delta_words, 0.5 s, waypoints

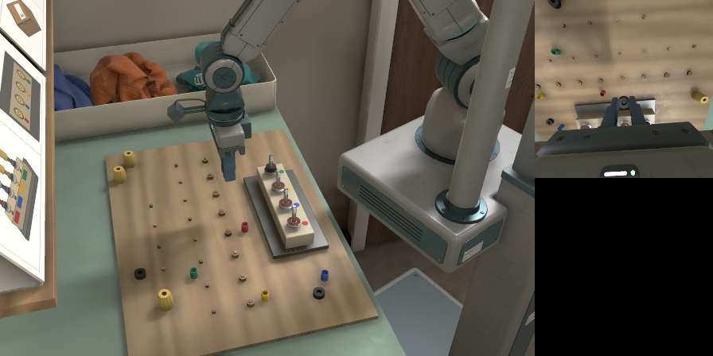R -75 750 947, 1 100 0, -26 0 97, 19. Base. Camera 867, 0 63 78, 100 0 0

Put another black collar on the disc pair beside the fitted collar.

R right 94 up 11 away 20 tipaway 0 close 5 B500500500
